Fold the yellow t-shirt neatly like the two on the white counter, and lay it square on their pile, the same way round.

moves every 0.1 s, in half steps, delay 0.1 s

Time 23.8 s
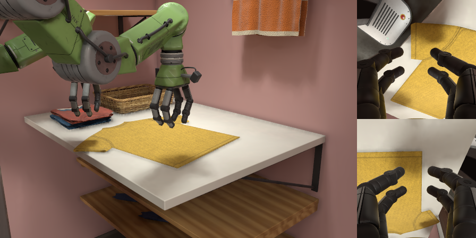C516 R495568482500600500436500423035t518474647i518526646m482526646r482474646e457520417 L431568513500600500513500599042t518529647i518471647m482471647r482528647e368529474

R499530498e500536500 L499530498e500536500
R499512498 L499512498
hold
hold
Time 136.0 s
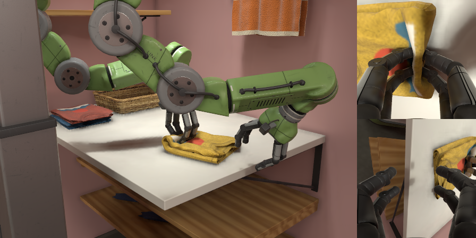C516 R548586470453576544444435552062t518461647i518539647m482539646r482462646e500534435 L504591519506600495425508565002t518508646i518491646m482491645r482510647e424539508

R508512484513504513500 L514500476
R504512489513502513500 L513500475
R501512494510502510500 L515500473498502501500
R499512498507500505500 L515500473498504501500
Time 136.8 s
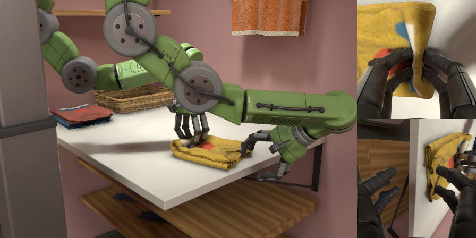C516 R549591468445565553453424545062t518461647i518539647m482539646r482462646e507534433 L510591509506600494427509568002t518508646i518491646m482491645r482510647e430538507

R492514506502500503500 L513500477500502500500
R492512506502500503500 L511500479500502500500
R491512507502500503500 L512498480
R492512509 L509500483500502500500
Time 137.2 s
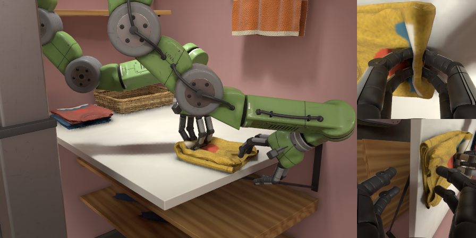C516 R547594470444562554455422543062t518461647i518539647m482539646r482462646e508535433 L513591505505600494428508569002t518508646i518491646m482491645r482510647e433537506

R492508506503502500500 L509500483
L508500484499502498500
R497498500500500500500 L506500485499502498500
L506500488500502500500
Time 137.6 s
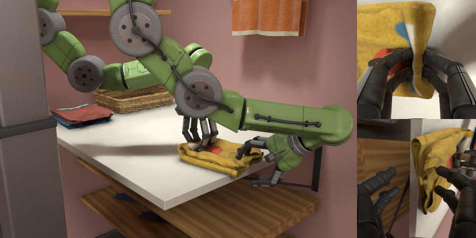C516 R547595470444562555456421543062t518461647i518539647m482539646r482462646e508536433 L515591501506600494429508570002t518508646i518491646m482491645r482510647e435537505

L504500489500502500500
R497498500 L505500491
L502500493
L501500494
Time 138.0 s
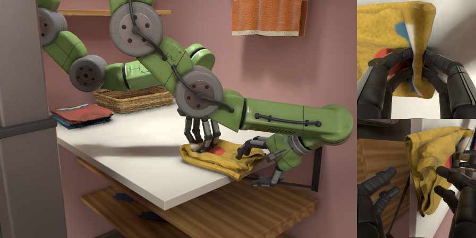C516 R547595470443562555456421543062t518461647i518539647m482539646r482462646e508536433 L517591500505600494430508571002t518508646i518491646m482491645r482510647e436537505

hold
L499500498500502500500
hold
hold
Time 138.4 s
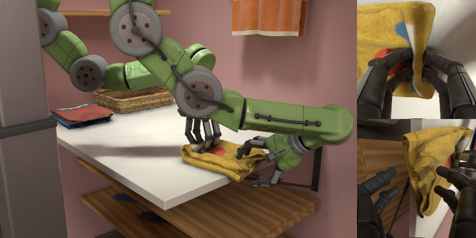C516 R547595470443562555456421543062t518461647i518539647m482539646r482462646e508536433 L517591499505600494430508571002t518508646i518491646m482491645r482510647e437536504

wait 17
L499500498
R498498501500498500500 L500500497
R501498502 L502500496
R502498503500496500500 L503500495499500498500
R502498503500494500500 L503500495
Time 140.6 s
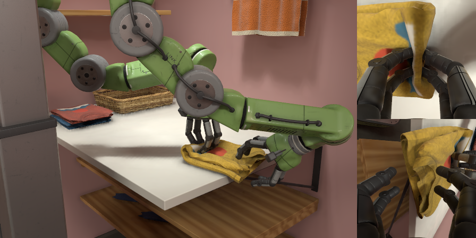C516 R547595471443562554455421542062t518461647i518539647m482539646r482462646e509535434 L517591499505600494430508571002t518508646i518491646m482491645r482510647e437536504

R504498505500494500500 L505500493
R504498505500494500500 L505500493500498500500
R504498505500494500500 L507500492
R502498503500494500500 L505500493
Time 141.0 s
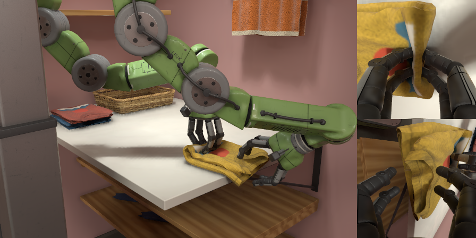C516 R548595472440561551454421540062t518461647i518539647m482539646r482462646e512534435 L519591497506600494429508570002t518508646i518491646m482491645r482510647e439536504

R502498503499494498500 L505498493499500498500
R502498503499494498500 L505498493
R502498503500494500500 L503500495
L503500498
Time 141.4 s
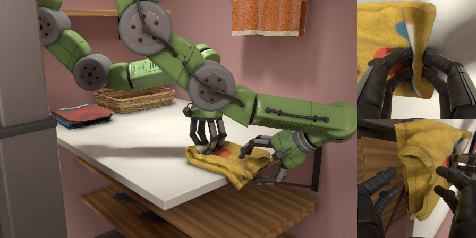C516 R549595472438562549452421538062t518461647i518539647m482539646r482462646e515532436 L521591496506600494429509570002t518508646i518491646m482491645r482510647e440536504

R500496503 L502500499
R498498501
hold
hold
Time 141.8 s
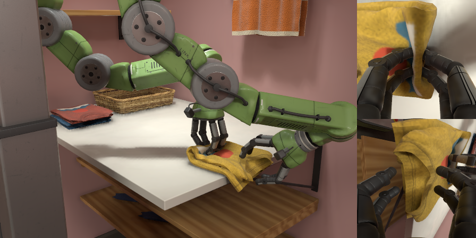C516 R549595472437561548452421538062t518461647i518539647m482539646r482462646e516532436 L521591496506600494429509570002t518508646i518491646m482491645r482510647e440536503

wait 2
Rt500505500i500495500m500495500r500505500
R496498501
R496500501t500505500i500495500m500495500r500505500
R496500501t500505500i500495500m500495500r500505500
Rt500506500i500495500m500495500r500505500
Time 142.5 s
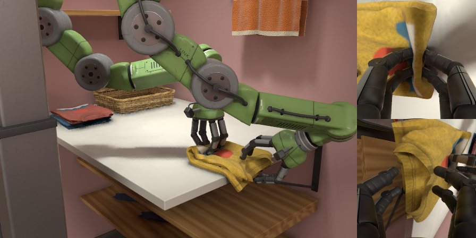C516 R549595473438561548451421538052t518466647i518534647m482534646r482466646e515532436 L521591496506600494429509570002t518508646i518491646m482491645r482510647e440536503

Rt500506500i500495500m500495500r500505500
Rt500506500i500495500m500495500r500505500
Rt500506500i500495500m500495500r500505500
Rt500506500i500495500m500495500r500505500
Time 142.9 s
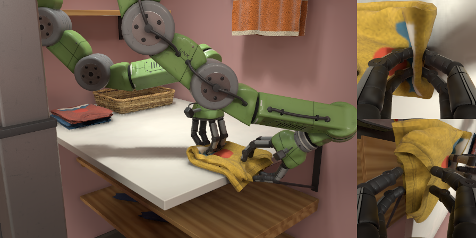C516 R549595473438561548451421538039t518474647i518529647m482528646r482472646e515532436 L521591496506600494429509570002t518508646i518491646m482491645r482510647e440536503

Rt500506500i500495500m500495500r500505500
Rt500506500i500495500m500495500r500505500
Rt500506500i500495500m500495500r500505500
Rt500506500i500495500m500495500r500505500
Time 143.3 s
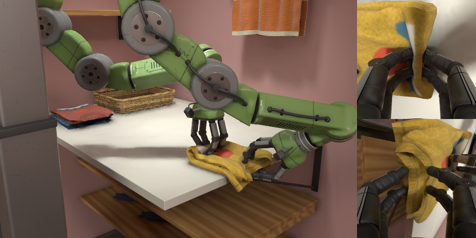C516 R549595473438561548452421538025t518481647i518523647m482523646r482478646e515532436 L521591496506600494429509570002t518508646i518491646m482491645r482510647e440536503

Rt500506500i500495500m500495500r500505500
Rt500506500i500495500m500495500r500505500
Rt500506500i500495500m500495500r500505500
Rt500506500i500495500m500495500r500505500
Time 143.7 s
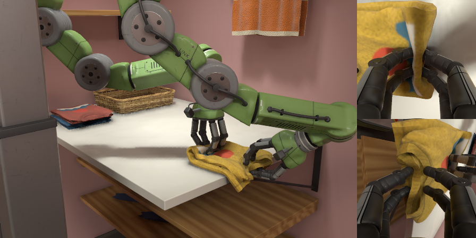C516 R549595473438561548452421538012t518489647i518517647m482517647r482483647e515532436 L521591496506600494429509570002t518508646i518491646m482491645r482510647e440536503

Rt500506500i500495500m500495500r500505500
Rt500506500i500495500m500495500r500505500
Rt500506500i500494500m500494500r500505500
Ri500494500m500494500r500505500
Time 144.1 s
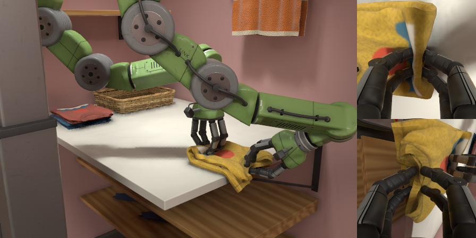C516 R549595473438561548452421538001t519496647i518513647m482514647r482488647e515532436 L521591496506600494429509570002t518508646i518491646m482491645r482510647e440536503

Rt500504499i500493499m500493499r500506500
Ri500491498m500491498r500507499
Ri500496498m500495498r500508499
Rm500496498r500508499
Ri500495498m500494498r500506498
Rt500513494i500481492m500481492r500516492
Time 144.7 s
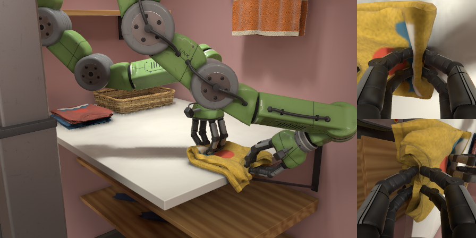C516 R549595473438561548452421538000t519496648i518512648m482513648r482494648e515532436 L521591496506600494429509570002t518508646i518491646m482491645r482510647e440536503

Rt500522488i500469484m500468483r500527483
Rt500528482i500461475m500459475r500535475
Rm500461475
hold
hold
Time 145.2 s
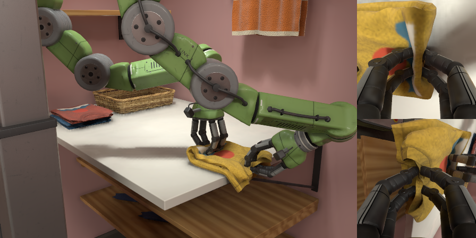C516 R549595473437561548452421538000t518498647i518511647m482512648r482495647e515532436 L521591496506600494429509570002t518508646i518491646m482491645r482510647e440536503

Rt500526483
hold
hold
Ri500462476
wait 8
Rt500518488i500469482m500469482r500527482
Rt500490499i500497496m500497496r500498497
Rt500463501i500529500m500529500r500465501
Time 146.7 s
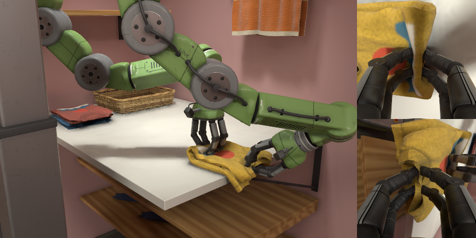C516 R549595473438561548452421538000t518497647i518511647m482511647r482494647e515532436 L521591496506600494429509570001t518508646i518491646m482491645r482510647e440536503

R497498500500500500500t500458501i500540500m500539500r500461501
R500498500501500502500t500466500i500539501m500541499r500458500
Rt500482498i500520499m500521498r500478498
Rm500506499r500490499
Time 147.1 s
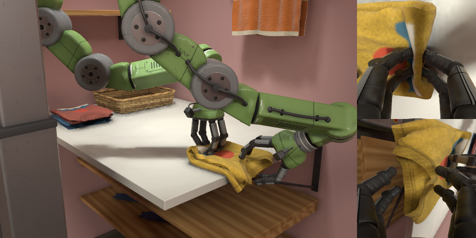C516 R549595473437561549452420537076t518455648i518547647m482549647r482455647e516532436 L521591496506600494429509570001t518508646i518491646m482491645r482510647e440536503

R497496500503502500500
hold
R499498498
R499498498501500502500r500501500
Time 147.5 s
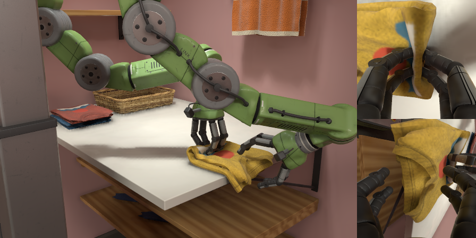C516 R549595473437560550453420537084t518450646i518550647m482551647r482449647e516532435 L521591496506600494429509570001t518508646i518491646m482491645r482510647e440536503

R499498498501502502500
hold
R497498500501502502500
hold
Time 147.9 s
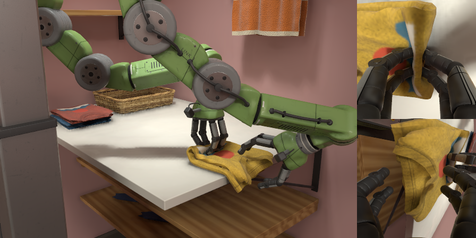C516 R550595472437559551454419537084t518450646i518550647m482551647r482450647e516532435 L521591496506600494429509570001t518508646i518491646m482491645r482510647e440536503

R499498498
R499498498501502502500
hold
R499500498501502502500
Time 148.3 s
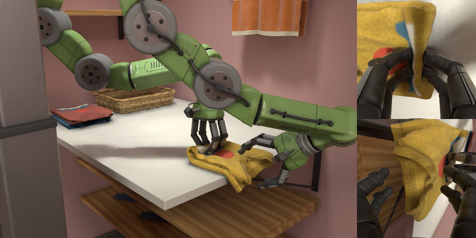C516 R550595472437557552456418536084t518450646i518550647m482551647r482450647e517532435 L521591496506600494429509570001t518508646i518491646m482491645r482510647e440536503

hold
R499500498501500502500
R498500501501500502500
R498500501501502502500
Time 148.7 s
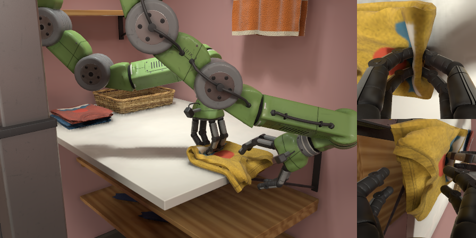C516 R550595472436556553457417536084t518450646i518550647m482551647r482450647e518532435 L521591496506600494429509570001t518508646i518491646m482491645r482510647e440536503

R497502500
R499502498501502502500
hold
R497500500
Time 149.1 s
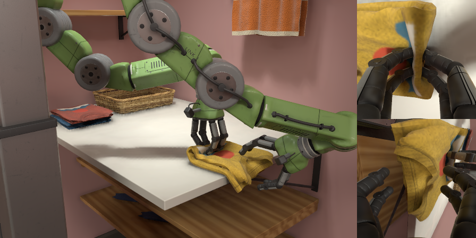C516 R550596472436555554458416536084t518450646i518550647m482551647r482450647e519532434 L521591496506600494429509570001t518508646i518491646m482491645r482510647e440536503

R497502500503500500500
hold
R497500500500502500500
R497500500500502500500
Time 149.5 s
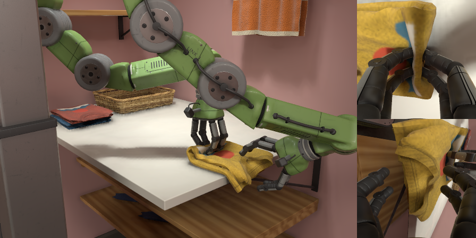C516 R550596472436554555459416535084t518450646i518550647m482551647r482450647e519532434 L521591496506600494429509570001t518508646i518491646m482491645r482510647e440536503

hold
R499500498
hold
hold
